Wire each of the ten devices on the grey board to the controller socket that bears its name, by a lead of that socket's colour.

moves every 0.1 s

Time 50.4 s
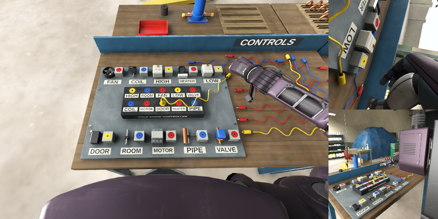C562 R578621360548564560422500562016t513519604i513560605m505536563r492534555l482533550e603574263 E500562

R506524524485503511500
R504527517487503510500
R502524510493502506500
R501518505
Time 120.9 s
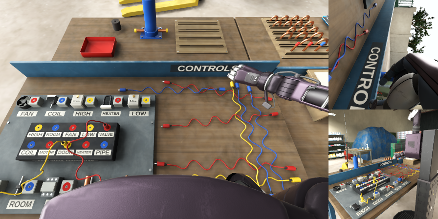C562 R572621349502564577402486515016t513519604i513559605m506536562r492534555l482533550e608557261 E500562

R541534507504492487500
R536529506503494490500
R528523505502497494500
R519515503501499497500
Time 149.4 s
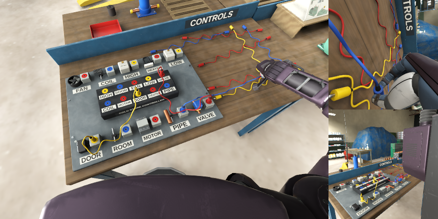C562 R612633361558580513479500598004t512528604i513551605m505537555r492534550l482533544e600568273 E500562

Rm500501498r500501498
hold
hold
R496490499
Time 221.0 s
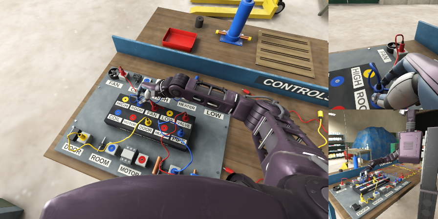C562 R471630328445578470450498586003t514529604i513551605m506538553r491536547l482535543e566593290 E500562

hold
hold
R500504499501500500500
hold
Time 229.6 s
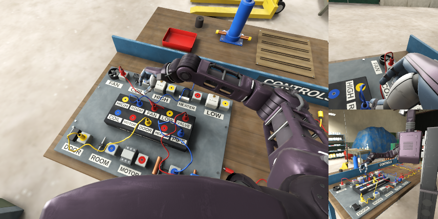C562 R479610331450583474448495585016t513520604i513560605m506537562r492534556l482533550e573583293 E500562

R528459501527491483500e522463505
R537474502529491480500
R542487503528491478500
R541494503527492477500
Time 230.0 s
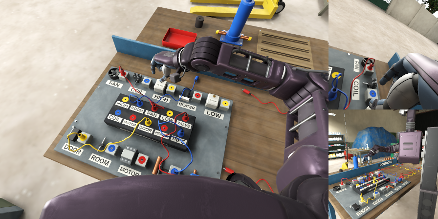C562 R494598333477597506434480572016t513520604i513560605m506537562r492534556l482533550e583570292 E500562

R539498503527494476500
R539502503526495474500
R540508503525497472500
R540515503524498472500
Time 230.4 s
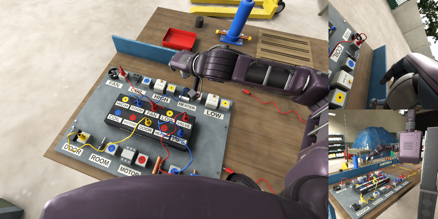C562 R512599336511591541421482559016t513520604i513560605m506537562r492534556l482533550e591566287 E500562

R537526504522499472500
R533534504520500473500
R524539502516501478500
R515538501511501485500e497520492
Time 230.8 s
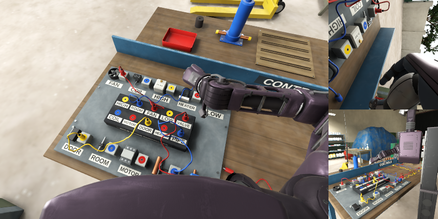C562 R527611338540566564417497556016t513520604i513560605m506537562r492534556l482533550e593573280 E500562

R506530500505501492500e496513497
R502520500
R500510500
hold
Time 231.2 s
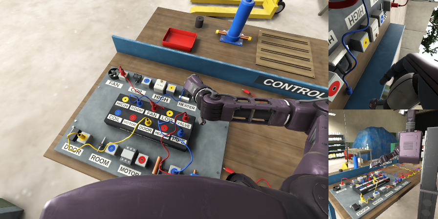C562 R529620338545560566417500556016t513520604i513560605m506537562r492534556l482533550e592577279 E500562

hold
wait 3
R500499500
hold
hold
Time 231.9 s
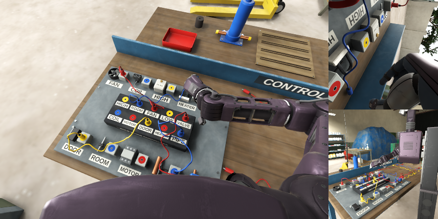C562 R530620338545560566417500556016t513520604i513560605m506537562r492534556l482533550e592577279 E500562

R499499500
hold
R499500501
R501505509499499500500
R503510519498498499500
R505514529496497498500
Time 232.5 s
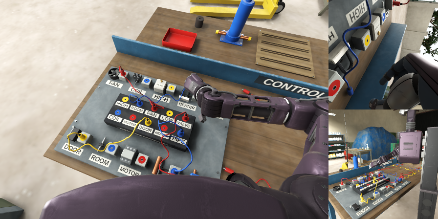C562 R530622342544561566417501555016t513520604i513560605m506537562r492534556l482533550e592577280 E500562

R506518535494495497500
R507519539493494497500
R507520538492494497500
R507522536492494497500
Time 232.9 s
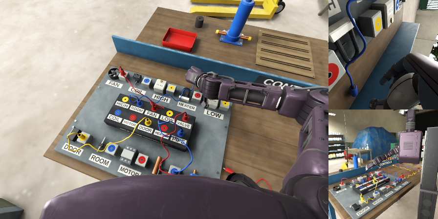C562 R534631358542566562413510548016t513520604i513560605m506537562r492534556l482533550e588575286 E500562

R506524531493495497500
R505526520495496498500e485500513
R504527510497497498500e487504509
R503524504e491508503
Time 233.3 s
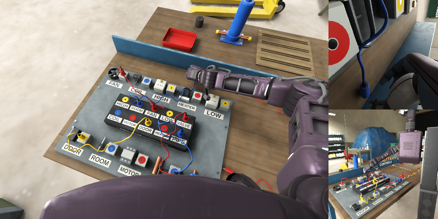C562 R536642367541569560411517542016t513520604i513560605m506537562r492534556l482533550e581575291 E500562

R501518502e493510500
R500509501
R499503499
R500500499500500500500
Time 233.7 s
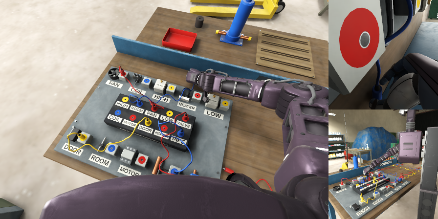C562 R537647368541569560411517542016t513520604i513560605m506537562r492534556l482533550e579577292 E500562

Rt500504500i500496500
hold
R499499499t500504500
Rt500504500i500496500
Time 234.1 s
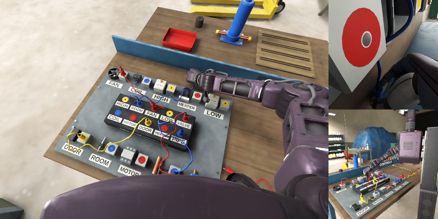C562 R537647368541569560411517541010t513523604i513556605m506537562r492534556l482533550e579577292 E500562

Ri500496500
Rt500503500i500496500
Rt500504500i500496500
Ri500496500
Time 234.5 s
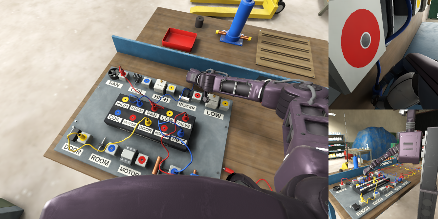C562 R537647368541569560411517542006t513526604i513552605m506537562r492534556l482533550e579577292 E500562

Rt500501499i500498499
Rt500505498i501494498m500500499r500500499l500500499
Rt501510496i502490496m500500497r500500497l501500498
Rt501512497i502490497
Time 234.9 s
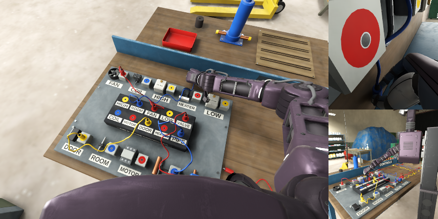C562 R537647368541569560411517542004t513527604i513551605m506537561r492534555l482533549e579577292 E500562

R499498499t501511497m500500497l501500498
R499489499m500500497r500500498l500500498
R499477499r500500498l500500498
R499464499i501489496m500500497r500500498l500500498
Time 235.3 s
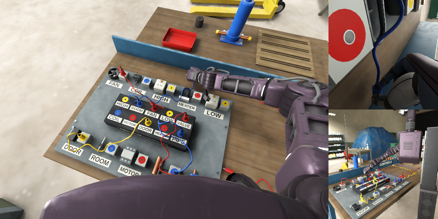C562 R537642368541569560411517542003t513528604i514551605m506537557r492534552l483533547e581575292 E500562

R499455499r500500498l500500498
R499448499
R499446499i502490497m500500498r499500498l500501498
R499447499
